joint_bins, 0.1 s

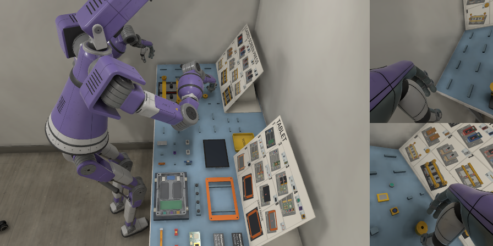R joints 66 15 -61 86 16 -77 56, 560 -1 47, 0 0 -100, 100 3 0, 39, tips 15 20 124, 24 74 125, 6 74 125, -10 40 66. L joints 14 33 9 137 16 -99 37, 383 323 123, 0 1 -100, -90 -43 0, 33, tips 15 -23 124, 24 -71 125, 6 -71 125, -10 -40 66. Torso joints 476. Base. Camera -151 -986 1112, 34 58 -74, 86 -51 0

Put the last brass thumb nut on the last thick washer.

127 128 128 127 127 129 128 103 128 128 128 128 128 128 128 128 128 128 128 128 128 128 128 128 128 128 128 88 128 128 128 128 128 128 128 128 128 128 128 128 128 128 128 128
